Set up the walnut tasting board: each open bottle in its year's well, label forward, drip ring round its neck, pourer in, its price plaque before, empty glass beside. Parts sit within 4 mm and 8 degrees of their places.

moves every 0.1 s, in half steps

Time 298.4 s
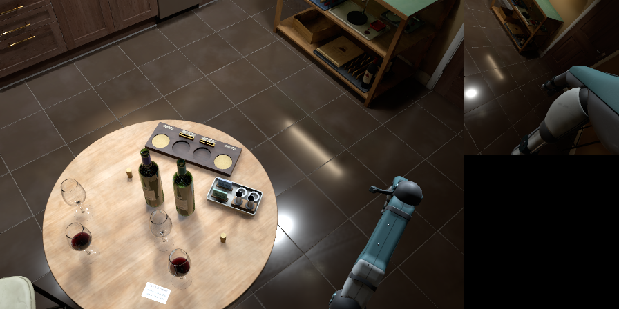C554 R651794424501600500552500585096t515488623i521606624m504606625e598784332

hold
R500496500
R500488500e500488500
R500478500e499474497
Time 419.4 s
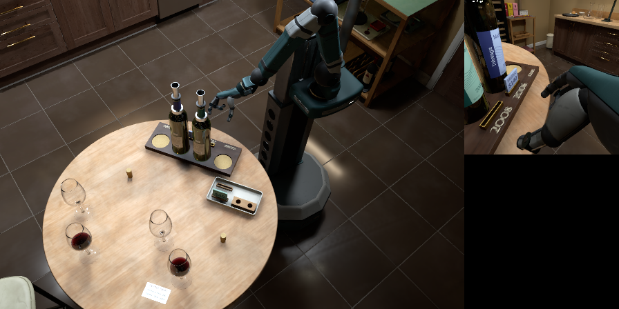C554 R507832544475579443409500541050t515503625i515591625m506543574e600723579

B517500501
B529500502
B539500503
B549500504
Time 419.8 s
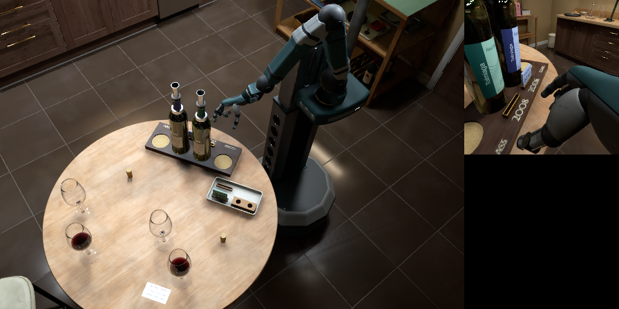C554 R514832532475579443408500540050t515503625i515591625m506543574e605723569

B557500505
R502500496 B562500505
B565501505
B567501506
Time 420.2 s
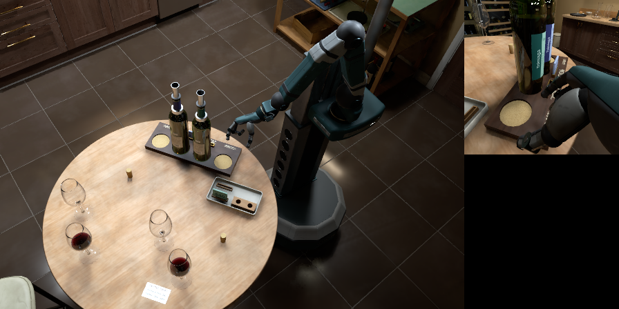C554 R528832507476579443408500538050t515503625i515591625m506543574e619723547

B566500504
B563500503
B556500504
B548500504
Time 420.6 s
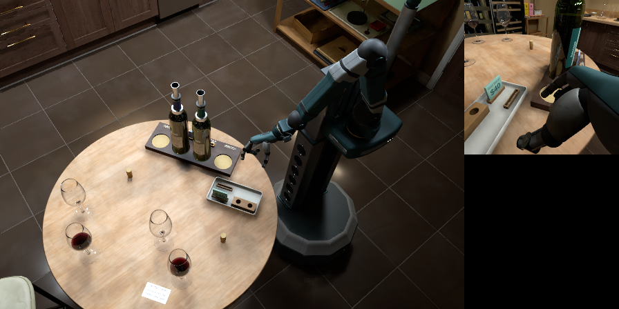C554 R543832484477579443407500538050t515503625i515591625m506543574e633723524

B539500503
B529500502
B517500501
hold
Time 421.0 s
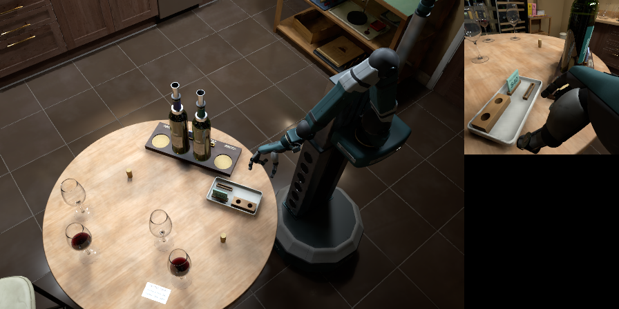C554 R549832474477579443407500537050t515503625i515591625m506543574e640723513

hold
hold
hold
R486500493t500501500i500499500
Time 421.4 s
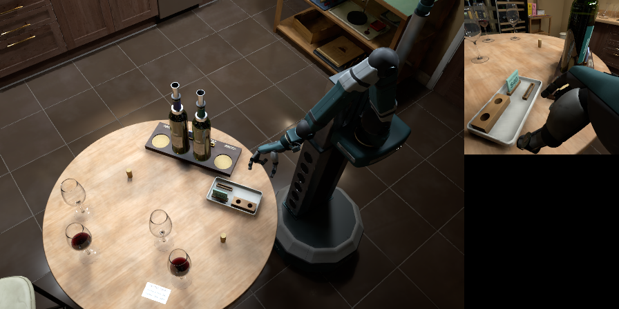C554 R548832474477579443407500537050t515503625i515591625m506543574e640723513

R463500489
R439502480
R421502474
R410500471
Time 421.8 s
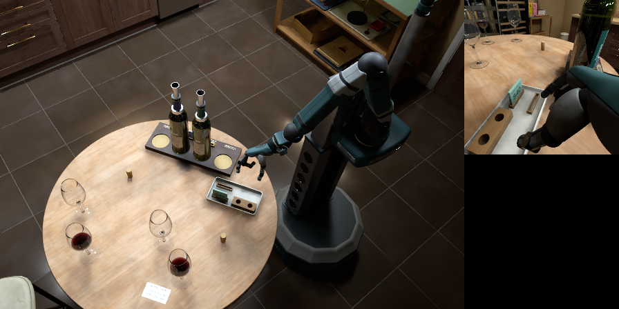C554 R534832470477579443407500537048t515504625i515590625m506543574e632727510

R405500471
R407500472497502501500
R415500474
R434500480
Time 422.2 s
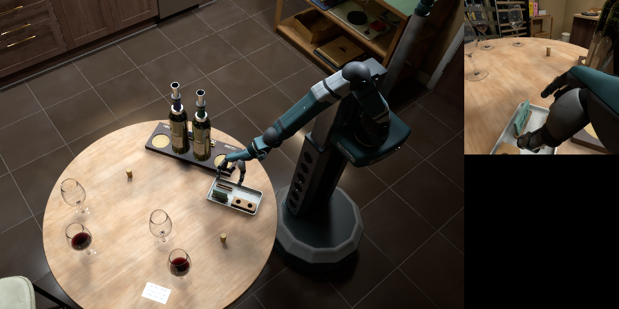C554 R515832463477578442407501537048t515504625i515590625m506543574e619734506

R455500488
R478498494
R494498499
hold
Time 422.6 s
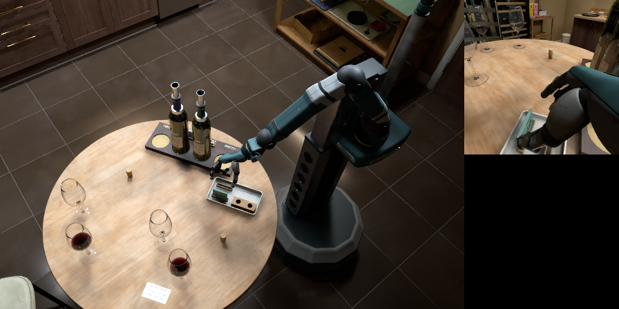C554 R511832462477578442407500538048t515504625i515590625m506543574e615736505

hold
R499500502
R499502502
R496516494502498501500
R495532487502496501500
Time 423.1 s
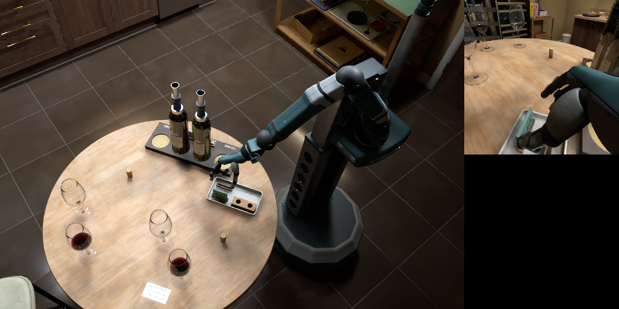C554 R511833462477578442407500537048t515504625i515590625m506543574e614737505

R493540481
R493542481501496498500
R494536484
R496528489500498500500
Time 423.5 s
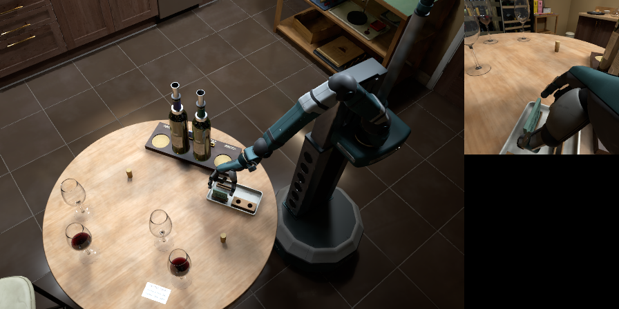C554 R509843458479579442406500535048t515504625i515590625m506543574e609742502

R498516495
hold
R500500500
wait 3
R501500498
hold
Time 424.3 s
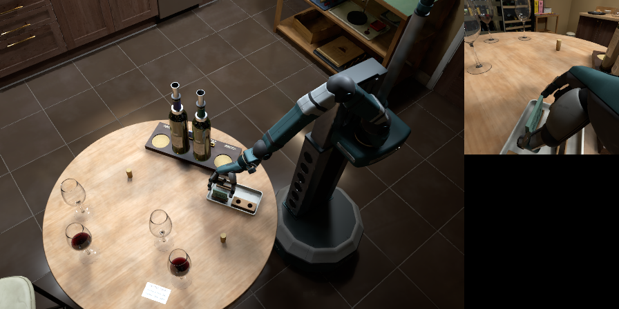C554 R509844457479579442406500534048t515504625i515590625m506543574e608743501

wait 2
Rt500504500i500493500
hold
Rt500504500i500494500
Rt500504500i500494500
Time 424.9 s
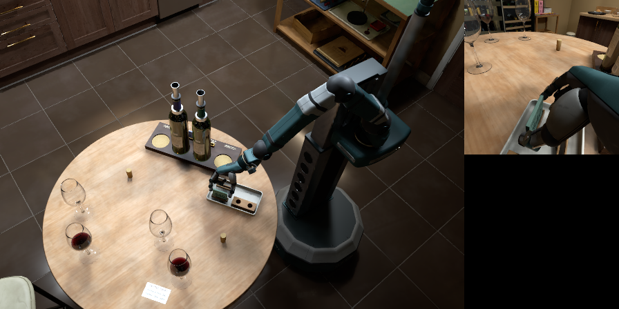C554 R509844457479579442406500534042t515507625i515584625m506543574e608743501

Ri500494500
Rt500503500i500494500
Rt500501500i500498500
Rt500506500i500494500m500500498
Rt501510499i501490499m500500497
R501500498t501512499i501489499m500500497
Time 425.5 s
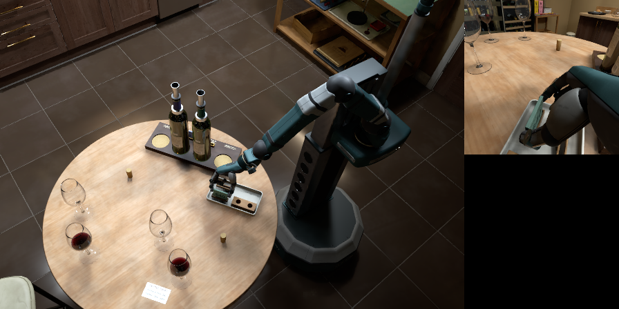C554 R509844457479579442406500534038t515509625i515580625m506543573e608743501

Rt501513499i501487499m500500497
Rm500500497
Rm500500497
Rm500500497
hold
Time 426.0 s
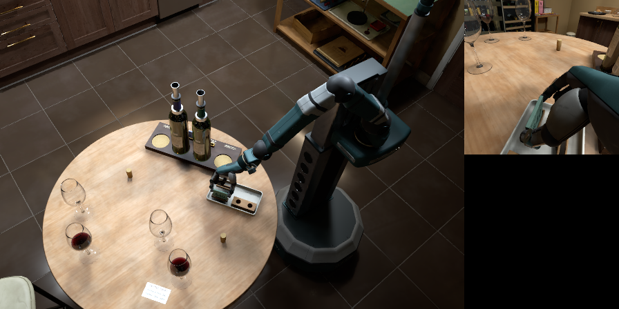C554 R509844457479579442406500534037t515510624i515580625m506543569e608743501

R502490501m500500497
R502472501
R502456501m500500497
R503448499
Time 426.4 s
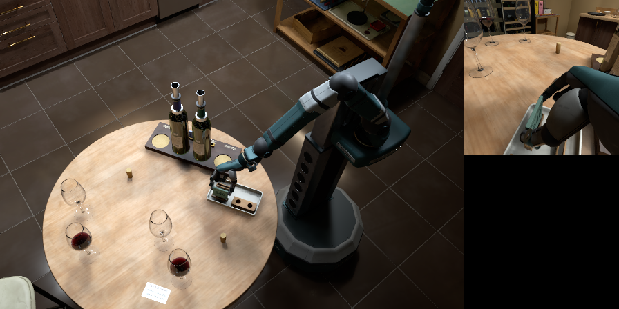C554 R509839457479579442406500534037t515510624i515580626m506544565e610741502

R514452504
R533462513m500501498
R559470525
R581476534
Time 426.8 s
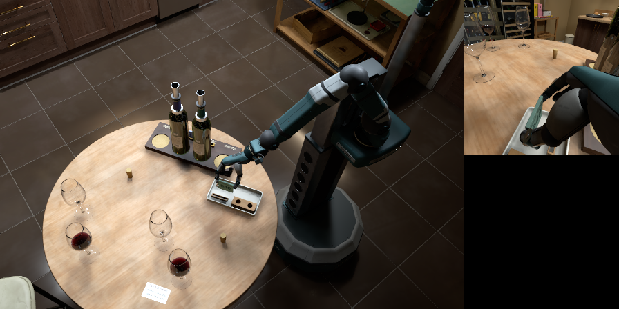C554 R516830460479579442406500535037t515510624i515580626m506544563e619734505

R593478537
R598480537
R594480535500502500500
R590482533
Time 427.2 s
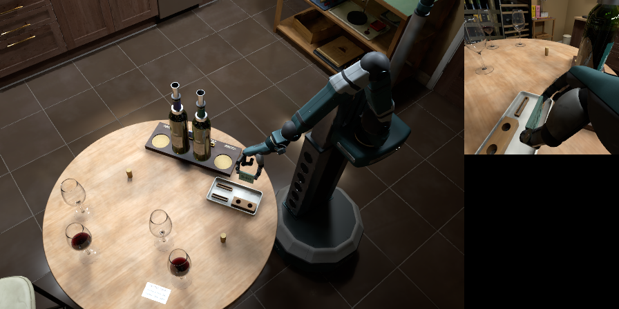C554 R536826468478578442406499535037t515510624i515580626m506545562e635725511

R575484528
R556490522
R532494511
R514498502
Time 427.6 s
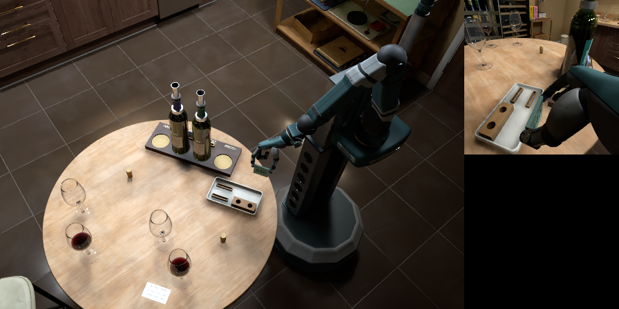C554 R549823473477578442407499536037t515510624i515580626m506545562e647722515

R503500499499500497500
hold
hold
B497500501
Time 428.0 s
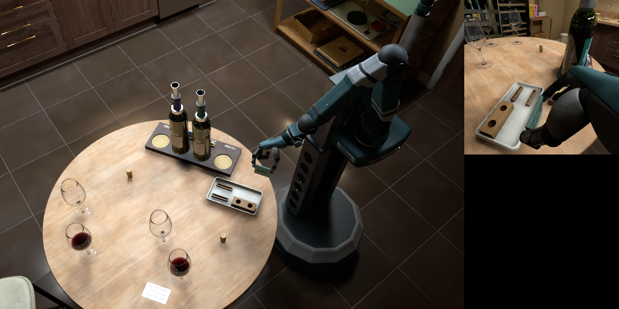C554 R549823473478579442407500536037t515510624i515580626m506545562e647722515

B488500500
B476500500
B463500499
B452500499
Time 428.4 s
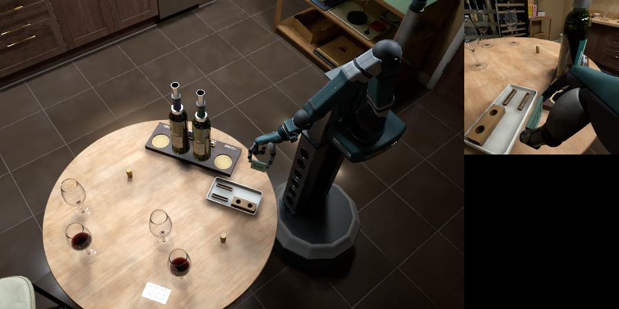C554 R544823481478579442407500536037t515510624i515580626m506545562e642722523

B444500498
B439500498
B436500498
B436500499
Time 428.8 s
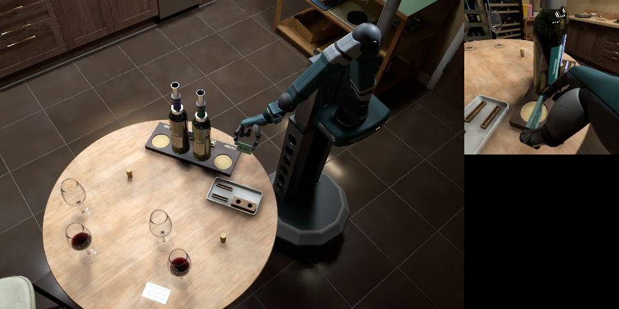C554 R530823503478579442407500536037t515510624i515580626m506545562e629722544

B439500499
B445500499
B454500499
B464500499
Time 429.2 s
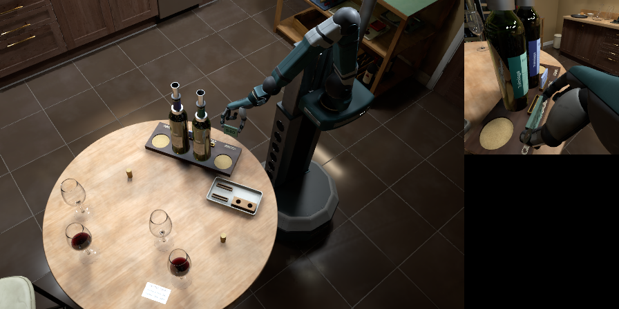C554 R517823523478579442407501537037t515510624i515580626m506545562e616722565

B477500500
B489500500
hold
hold
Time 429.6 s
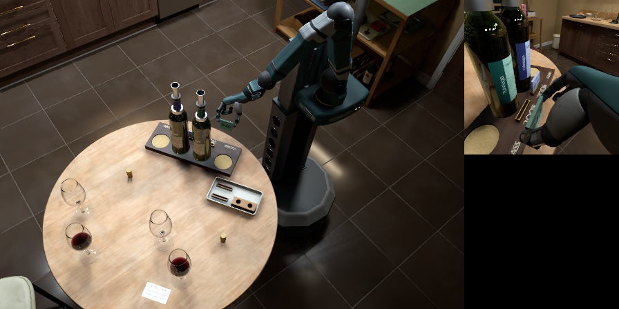C554 R514823529478579442407501537037t515510624i515580626m506545562e613722570

hold
R499500502500500500500
hold
hold
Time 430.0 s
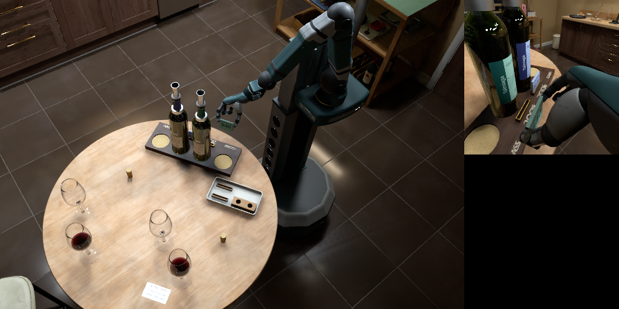C554 R514823529478579442407500537037t515510624i515580626m506545562e613722570

R486506493501500498500
R467512487502500496500
R443518476502498492500
R428520466502498490500
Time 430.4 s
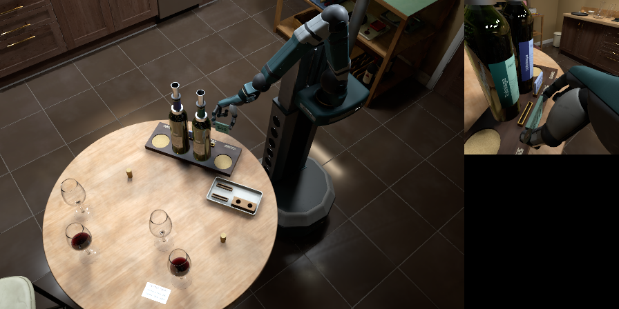C554 R509825527479579443407502536037t515510624i515580626m506545562e606723567

R428522466502498490500
R438522473502500492500
R459526483503500495500
R479528492
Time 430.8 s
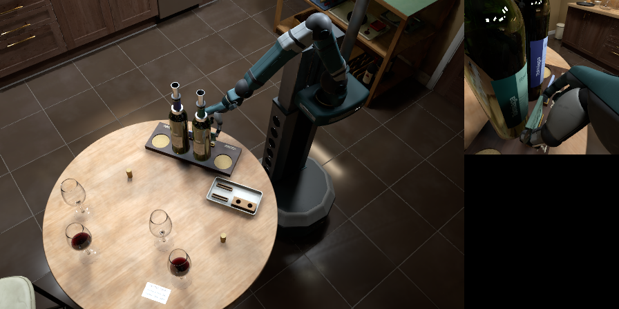C554 R495831520486582445407509536037t515510624i515580626m506545562e592729563

R492518498
hold
hold
hold
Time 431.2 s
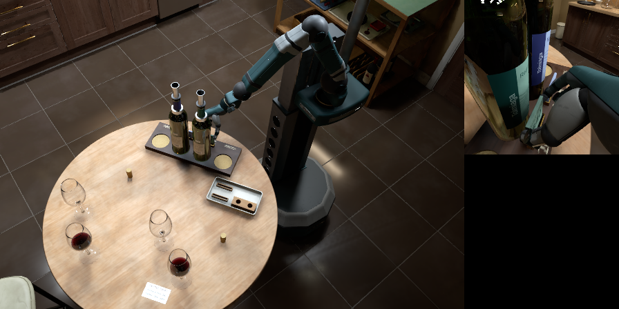C554 R494833519486582445407508535037t515510624i515580626m506545562e590730562

hold
hold
hold
hold
R499500502
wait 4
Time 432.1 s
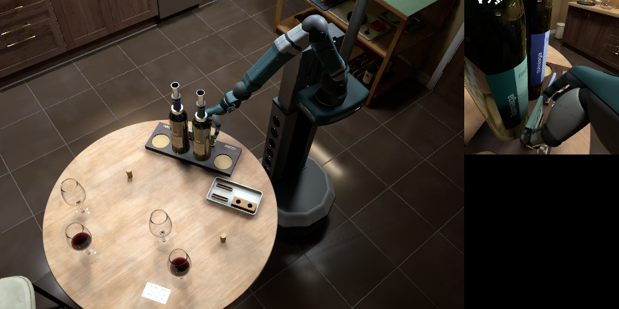C554 R494833520486582445407508536037t515510624i515580626m506545562e590730562

R499504502
R497506501
R497506501
R498506499
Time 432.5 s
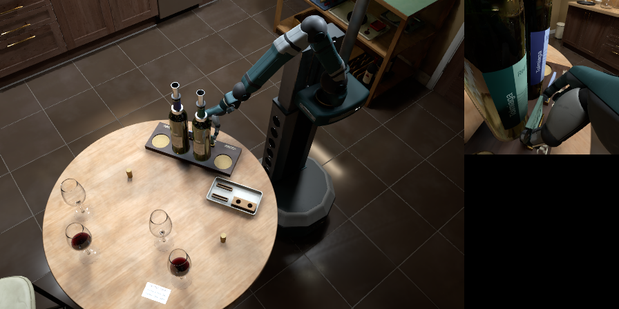C554 R493835520486582445407508536037t515510624i515580626m506545562e589730562

R497506501
R497506501
R497506501
R497506501
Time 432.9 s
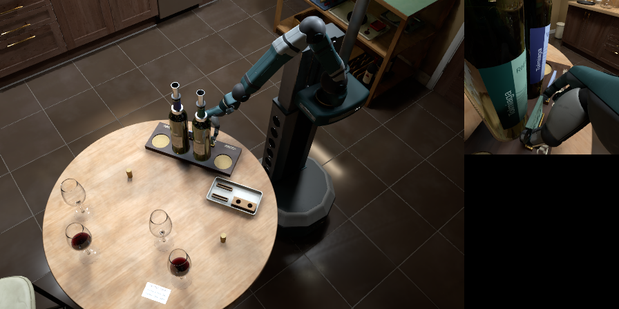C554 R493836520486582445407508536037t515510624i515580626m506545562e588731561

R497506501
R499506502499500502500
R504508502497500505500
R507510503496500509500
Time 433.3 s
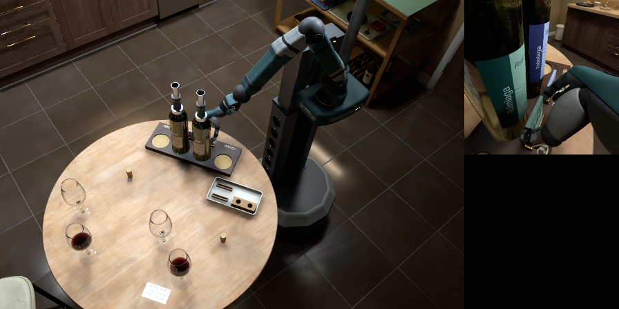C554 R493837520484581444407506536037t515510624i515580626m506545562e587732561

R507510503495500511500
R505510503496500509500
R506510501497500507500
R504506500497500505500
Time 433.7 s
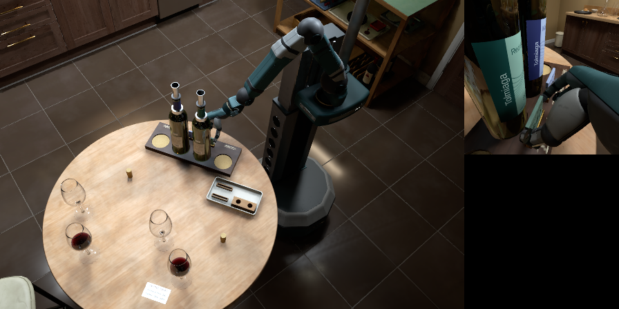C554 R494839520479579442407501536037t515510624i515580626m506545562e587732561

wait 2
Rt500509500i501490499
Rt500503500i500497500
Rt500499500i500501500
Rt500497500i500503500
Rt500495500i500505500
Rt500495500i500508500m500499505
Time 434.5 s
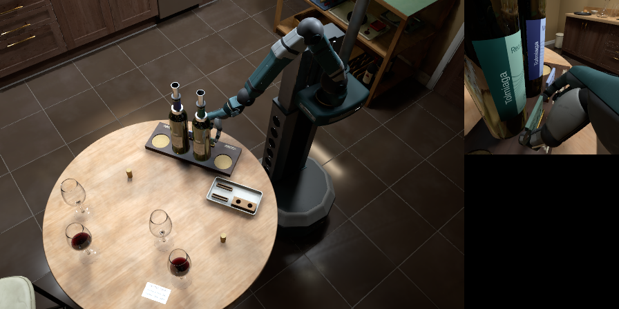C554 R494839520478578442407500536041t515507624i515582626m506545562e586732561

Rt500498500i500506500m500498507
Rt500501500i500503500m500498508
Rm500500506
Rm500501505
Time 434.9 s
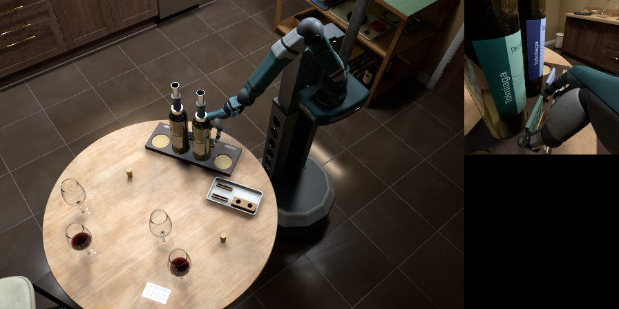C554 R494839520478578442407500536045t515505624i515588626m506542571e586732561

hold
hold
R504486511500502500500t500497500i500503500
R510470522
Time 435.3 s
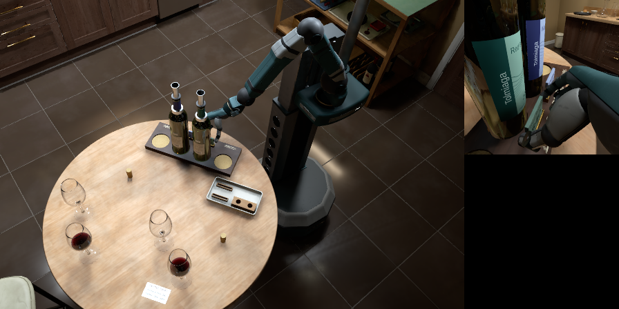C554 R494839521478578442407500536045t515506624i515588626m506543574e587732561

R513462528500504500500t500497500
R516460527500504500500
R524466509
R540472490497498501500
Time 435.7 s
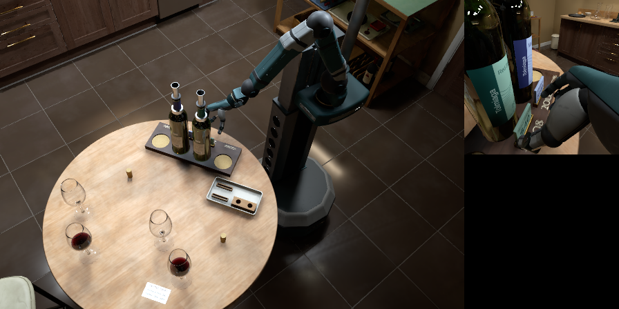C554 R498830526476578442408500539050t515503625i515591626m506543574e596727565

R560474466494494504500
R575474449492490503500
R578476437490486502500
R572480430490486502500
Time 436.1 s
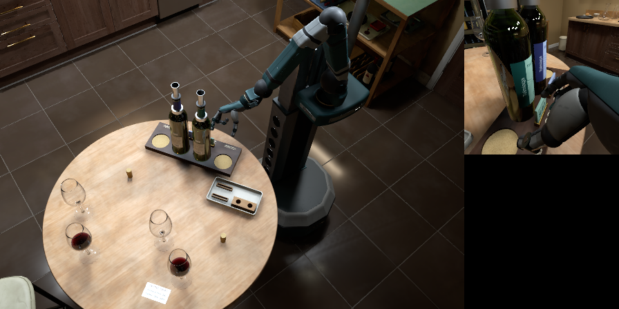C554 R512825517478574437405500533050t515503625i515591626m506543574e607723566

R551478415490484502500
R524476401488484501500
R499474394488486501500
R481474394490488502500
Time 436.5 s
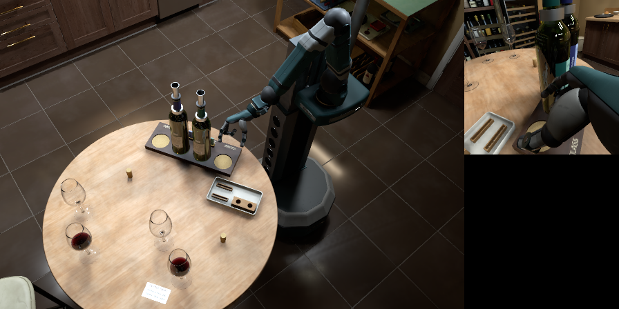C554 R518820498484569429403501522050t515503625i515591626m506543574e608723563

R470474395490490502500
R462474398490492502500
R454476401490494502500
R447476405490494502500
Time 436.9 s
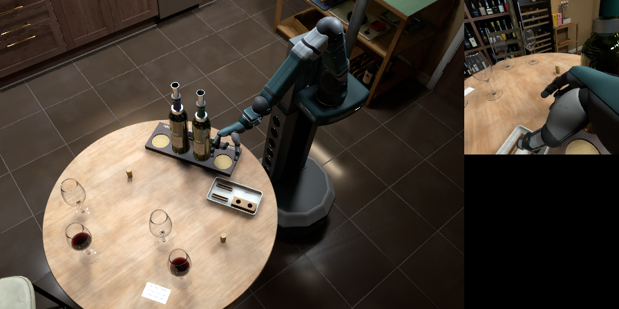C554 R510814476488564424401501516050t515503625i515591626m506543574e601727554

R444476408492496503500
R443476409492496503500
R442478416492498503500
R445482424493498501500
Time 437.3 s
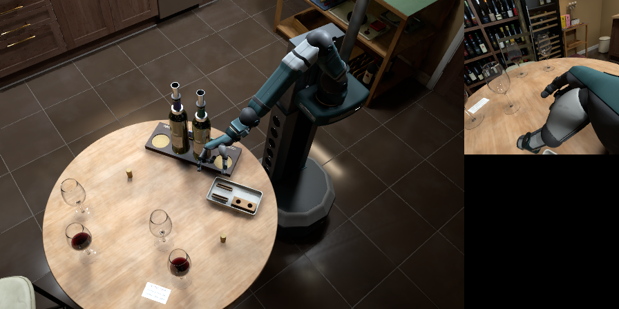C554 R499809457490560421401500513050t515503625i515591626m506543574e591734545

R455486441495500502500
R468490461495500502500
R482494481
hold
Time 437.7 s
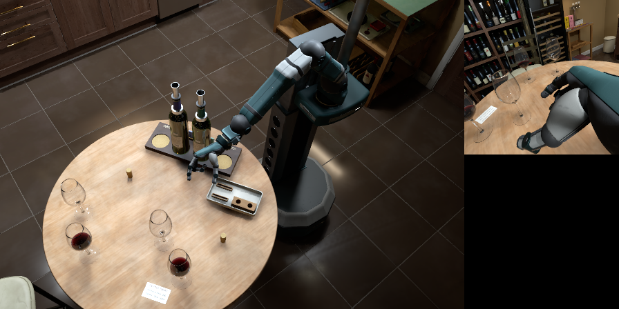C554 R492807448490558419401500513050t515503625i515591626m506543574e587740540

hold
hold
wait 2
Rt500498500i501502500m500500505
Rt500494500i502507500m499503521
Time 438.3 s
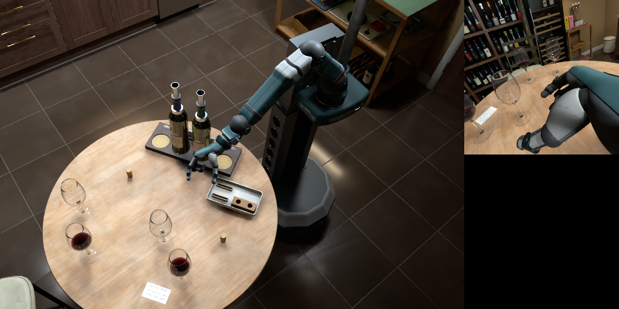C554 R492807448489557419401500513051t515502625i516592626m506543576e586740540

Rt500489499i504509500m498523542
Rt500487498i505510499m498555545
Ri504508498m499553530
Rm500540511
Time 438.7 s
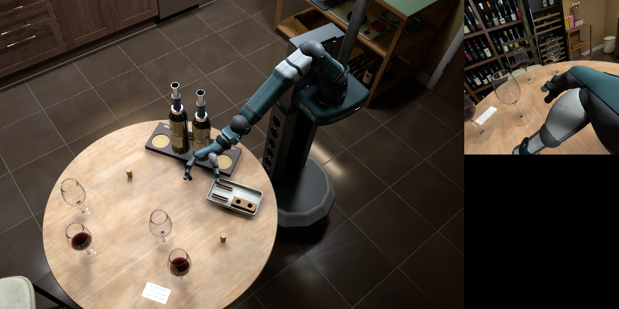C554 R492807448489557419401500513090t515490623i520603625m504587625e586740540

Rt500498500i501503499m500519500
hold
hold
Rm500502500
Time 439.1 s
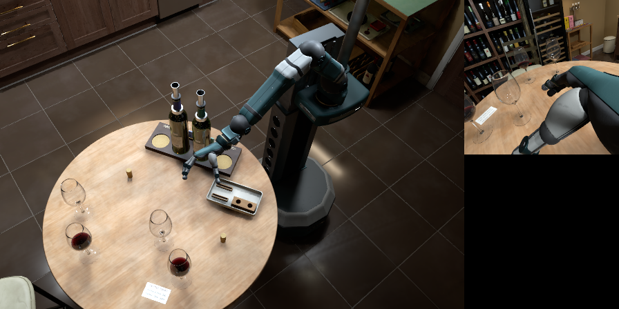C554 R492807448489557419401500513096t515488623i521606624m504606625e586740540

B503500498
B510500492
B520500485
B531499478
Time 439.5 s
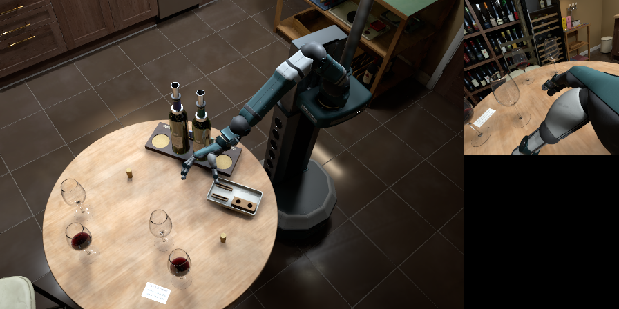C554 R491807447487557419401500516096t515488623i521606624m504607625e588740537

R501500498 B541499471
B549499466
B556498461
B562498456
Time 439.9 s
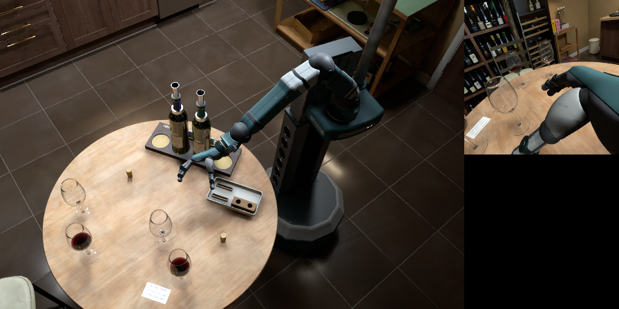C554 R487807443478557421404500526096t515488623i521606624m504607625e593740523

R498500499 B566497454
B568497452
B568497452
B567497454
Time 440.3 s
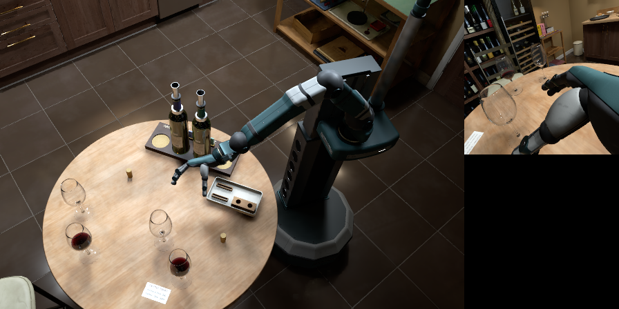C554 R482806438469557424408500538096t515488623i521606624m504607625e597740502

B565497454
B561497458
B555498462
B548498468
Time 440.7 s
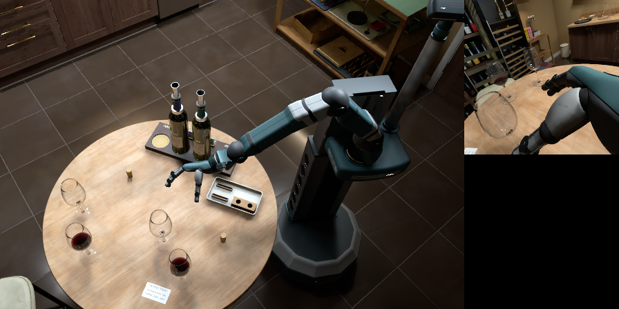C554 R475807434458557430414500551096t515488623i521606624m504607625e599740483

B539499473
R501500503 B530499480
B520499487
R500500500 B509500494
